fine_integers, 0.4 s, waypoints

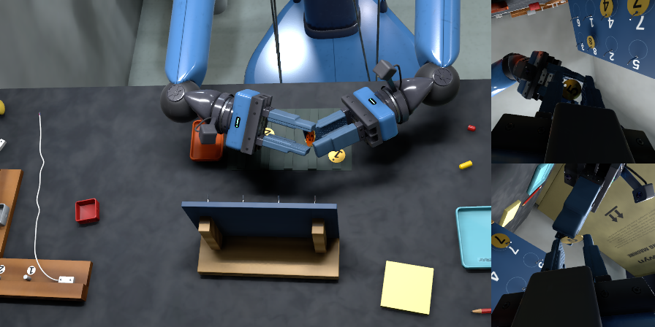R 664 -58 994, 38 92 -1, -71 30 64, 30. L 661 -39 974, 43 -90 3, 83 40 39, 29. Camera 1127 -4 1883, -43 -15 -89, -1 99 -16
66401,-5789,99355,-4245,17317,14279,2959,66116,-3852,97381,10874,11313,-5729,2887

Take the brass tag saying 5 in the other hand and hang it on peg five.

66399,-5813,99341,-4250,17316,14270,2091,66157,-3870,97338,10875,11319,-5732,4086
